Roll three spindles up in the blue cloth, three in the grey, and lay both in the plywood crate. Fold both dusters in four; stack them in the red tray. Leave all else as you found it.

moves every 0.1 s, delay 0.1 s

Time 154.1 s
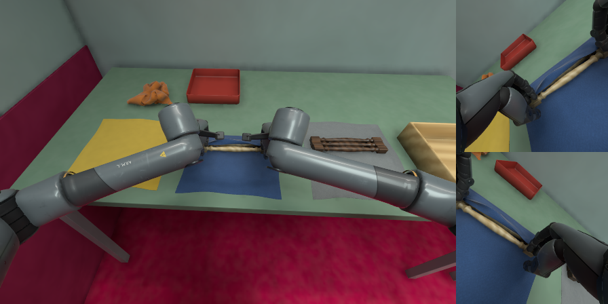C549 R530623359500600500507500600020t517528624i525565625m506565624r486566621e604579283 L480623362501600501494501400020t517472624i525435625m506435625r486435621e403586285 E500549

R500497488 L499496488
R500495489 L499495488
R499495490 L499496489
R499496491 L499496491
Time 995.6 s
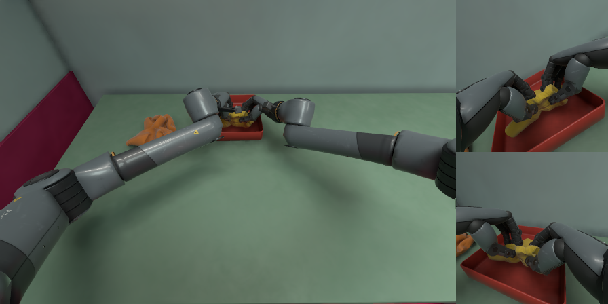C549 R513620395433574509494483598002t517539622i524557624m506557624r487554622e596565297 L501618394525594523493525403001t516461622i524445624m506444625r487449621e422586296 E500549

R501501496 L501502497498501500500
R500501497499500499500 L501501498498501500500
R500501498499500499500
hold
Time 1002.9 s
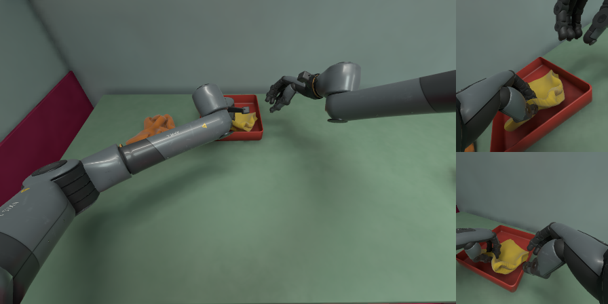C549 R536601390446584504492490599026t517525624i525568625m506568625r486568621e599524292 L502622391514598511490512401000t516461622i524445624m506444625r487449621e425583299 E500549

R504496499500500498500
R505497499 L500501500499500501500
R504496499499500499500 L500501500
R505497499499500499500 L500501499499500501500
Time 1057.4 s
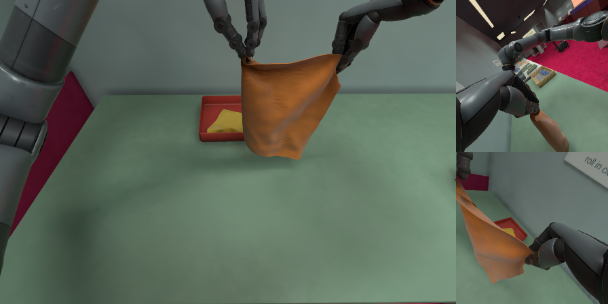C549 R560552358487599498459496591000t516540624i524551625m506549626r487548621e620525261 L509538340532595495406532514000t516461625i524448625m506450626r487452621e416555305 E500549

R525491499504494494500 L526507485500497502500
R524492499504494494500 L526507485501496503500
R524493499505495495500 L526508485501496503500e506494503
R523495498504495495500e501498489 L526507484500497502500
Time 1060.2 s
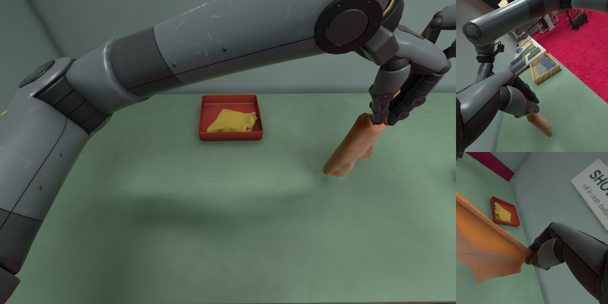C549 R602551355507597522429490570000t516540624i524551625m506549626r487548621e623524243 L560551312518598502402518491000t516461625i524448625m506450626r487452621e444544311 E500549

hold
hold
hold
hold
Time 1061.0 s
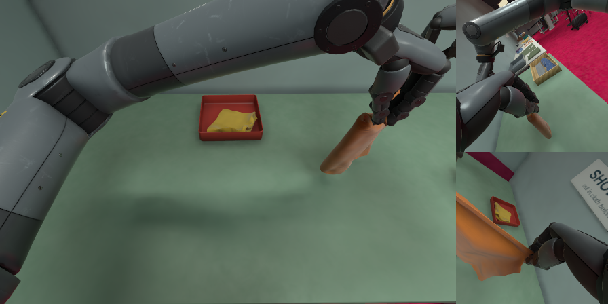C549 R602551355507597522429490570000t516540624i524551625m506549626r487548621e623524243 L560551312518598502402518491000t516461625i524448625m506450626r487452621e444544311 E500549

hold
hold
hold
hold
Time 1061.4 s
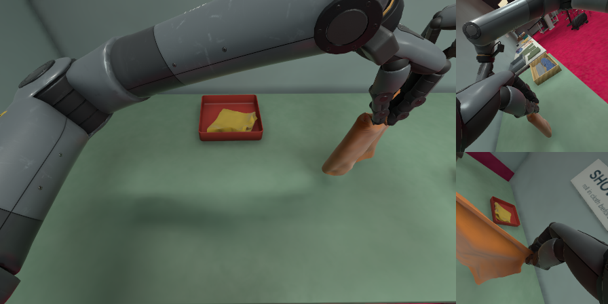C549 R602551355507597522429490570000t516540624i524551625m506549626r487548621e623524243 L560551312518598502402518491000t516461625i524448625m506450626r487452621e444544311 E500549

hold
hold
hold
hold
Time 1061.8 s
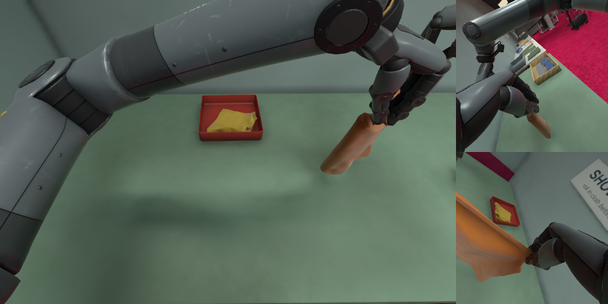C549 R602551355507597522429490570000t516540624i524551625m506549626r487548621e623524243 L560551312518598502402518491000t516461625i524448625m506450626r487452621e444544311 E500549

R498499500 L498499501499498500500
R497499501499501500500 L495499503499496500500
R494500502499502501500 L491500505499494500500
R492500502499502501500 L487500507499491499500
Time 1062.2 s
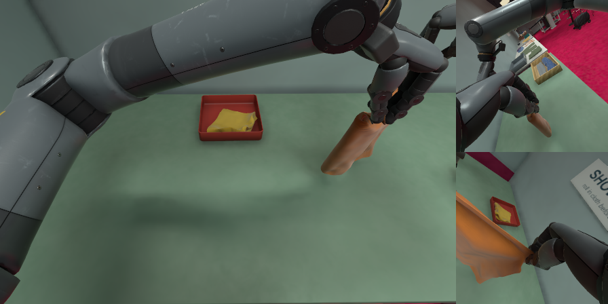C549 R601550355507597522429490570000t516540624i524551625m506549626r487548621e623524244 L559550313518598501402518488000t516461625i524448625m506450626r487452621e443544311 E500549

R490500502498502501500 L484500510499488499500
R488499502498502501500 L482500510499487499500
R488499502498502501500 L482500511499487499500
R488499503498503501500 L482500511499486499500
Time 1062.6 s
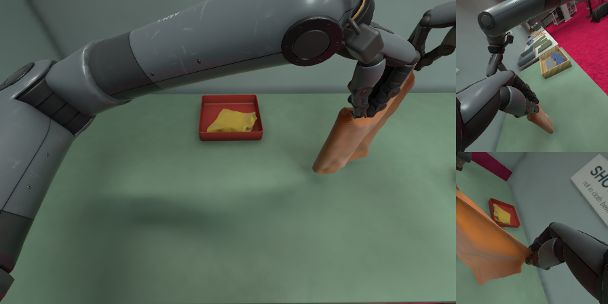C549 R597551356506598519432490572000t516540624i524551625m506549626r487548621e623524245 L552550317519598503406519472000t516461625i524448625m506450626r487452621e437545311 E500549

R488500503498503501500 L482500511499486499500
R489500502498502501500 L482500511498487499500
R488499502498502502500 L482500511498487499500
R488499503498503502500 L482500511499486500500e484495496
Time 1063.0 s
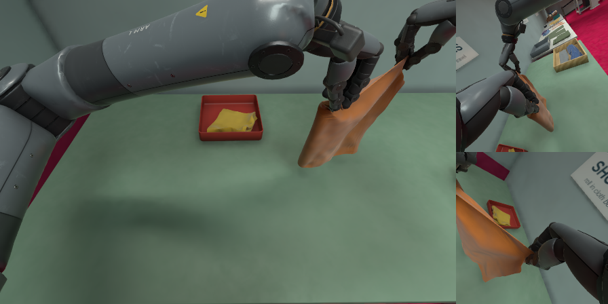C549 R592550357506599516435492575000t516540624i524551625m506549626r487548621e623524248 L545550322521598505414520453000t516461625i524448625m506450626r487452621e430545310 E500549

R487500503498503501500e499499507 L481500510499486500500e485496496
R486500502498503501500 L480499511499487499500e486500496
R484499502498503501500 L478500511499487498500e483502495
R482501502499503501500 L476501512499486498500e483502494
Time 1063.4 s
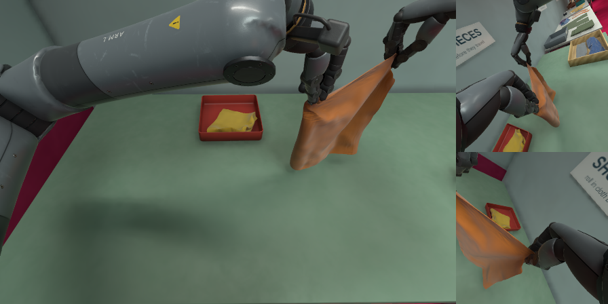C549 R586550358504599512438493578000t516540624i524551625m506549626r487548621e622524251 L536550327521597508426521436000t516461625i524448625m506450626r487452621e423545308 E500549

R481500502499503501500 L476500512500486499500e484500494
R481500502499503502500 L476500511500487499500e483500493
R481499502500504502500e498499507 L476500511499487498500
R481500502500504501500 L475500511499486498500
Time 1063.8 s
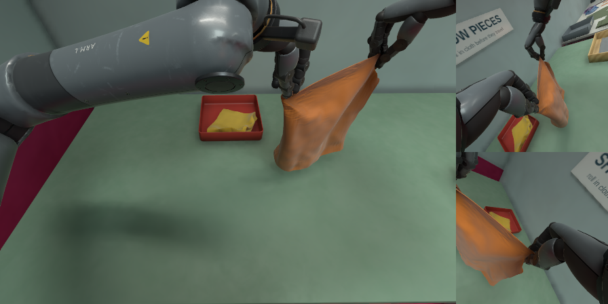C549 R578550359502599510442493581000t516540624i524551625m506549626r487548621e622524254 L526550332522597511441522422000t516461625i524448625m506450626r487452621e416545305 E500549

R480500502499504501500 L475500512500486498500
R480500502499503501500 L475501512500487499500
R481499502500503501500 L475500512499487499500
R481500502499504502500 L476500512499486498500
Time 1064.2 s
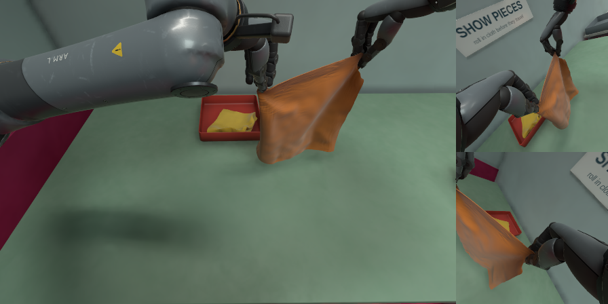C549 R569551360501600509447493585000t516540624i524551625m506549626r487548621e621524258 L515551337523596515460524412000t516461625i524448625m506451626r487452621e409546301 E500549

R481500501499504502500 L475500511500486498500
R480500501500504501500 L475500511500487498500
R480499501500504501500 L475500512500487499500
R480500501499504501500 L476500513500486499500
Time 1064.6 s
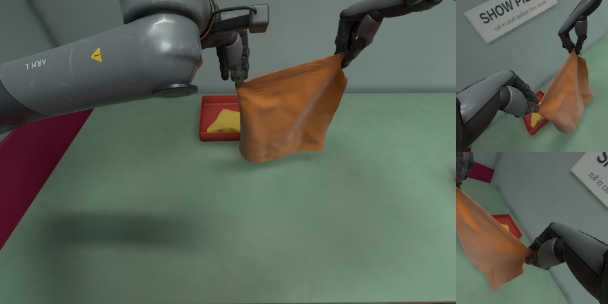C549 R561551361500600508453493588000t516540624i524551625m506549626r487548621e619524262 L504551343523595519479524405000t517461625i524447625m506451626r487452621e403546298 E500549

R480501501499504501500 L477500513501486499500
R479500500500504501500 L476500512501486499500
R479499499500504500500 L476501512500486499500
R479499499500505500500e493496511 L475500512500487499500
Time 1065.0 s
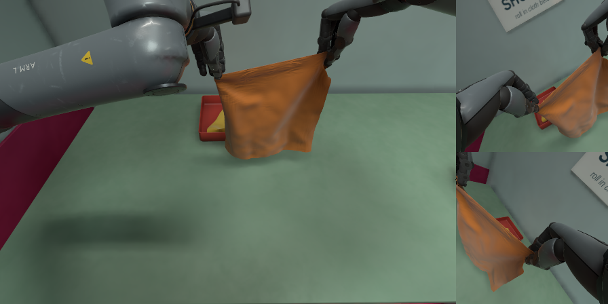C549 R552551361499600507458493591000t516540624i524551625m506549626r487548621e617524266 L493551348520595524500525403000t517460625i524447625m506451626r487452621e400546295 E500549

R479500500500505501500 L476500512501487499500
R479500500500504501500 L476500513501486499500
R480500500500504501500 L476500513501486499500
R480500500500504501500 L477500512500487499500e496497496
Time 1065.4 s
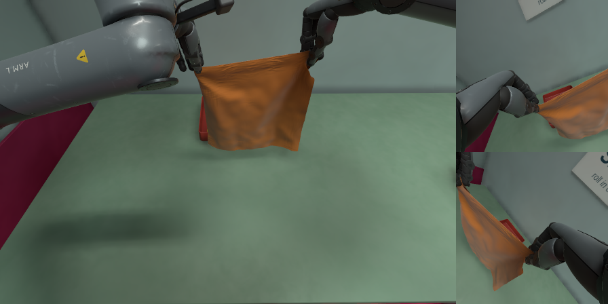C549 R542550361499600507465493593000t516540624i524551625m506549626r487548621e615523272 L483550354517594529521525406000t517461625i524447625m506451626r487452621e397546293 E500549

R482500500500504501500 L478500511500488499500e496496496
R484500500500504500500 L481500509501489500500
R489500499 L487500506501492500500
R494500499500501500500 L492500504500495500500
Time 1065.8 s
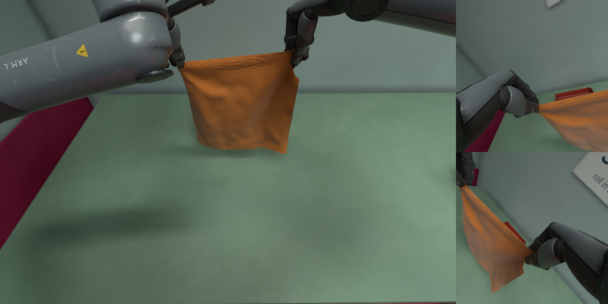C549 R534550361498600507471493595000t516540624i524551625m506549626r487548621e611522277 L473550359513594532538526411000t517461625i524447625m506452626r487452621e396545291 E500549

R498500500
hold
L500500500
hold
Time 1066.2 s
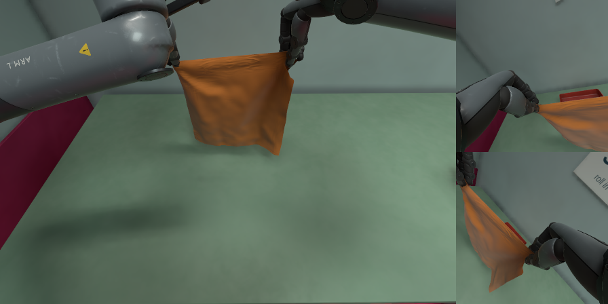C549 R532550361498600507471493596000t516540624i524551625m506549626r487548621e610522278 L471550360512594533542525413000t517461625i524447625m506452626r487452621e396545291 E500549

hold
hold
hold
hold
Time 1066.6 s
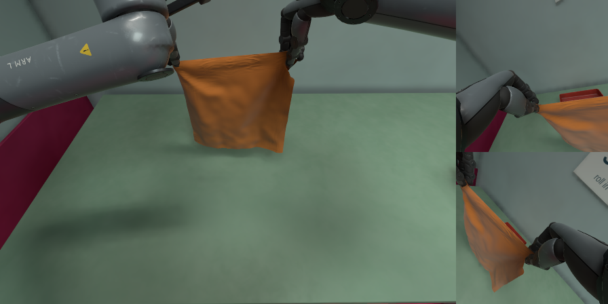C549 R532550361498600507471493596000t516540624i524551625m506549626r487548621e610522278 L471550360511594533542525413000t517461625i524447625m506452626r487452621e396545291 E500549

hold
hold
hold
hold
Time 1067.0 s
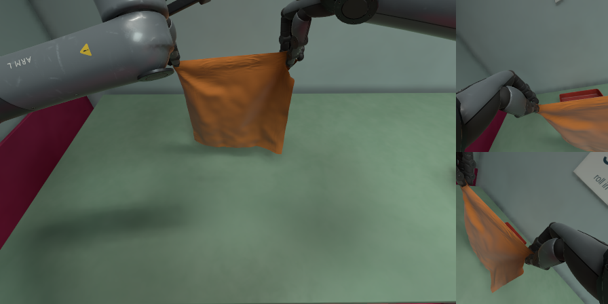C549 R532550361498600507471493596000t516540624i524551625m506549626r487548621e610522278 L471550360511594533542525413000t517461625i524447625m506452626r487452621e396545291 E500549

hold
hold
hold
hold
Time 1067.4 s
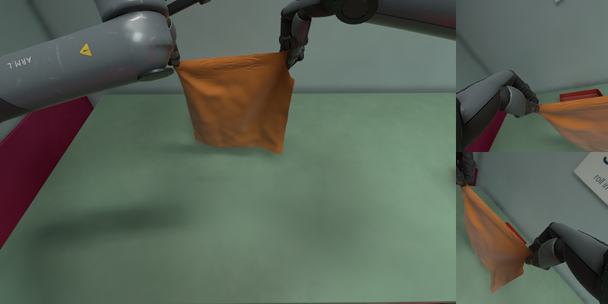C549 R532550361498600507471493596000t516540624i524551625m506549626r487548621e610522278 L471550360511594533542525413000t517461625i524447625m506452626r487452621e396545291 E500549

hold
hold
hold
R500501501499501500500 L499501501499500500500
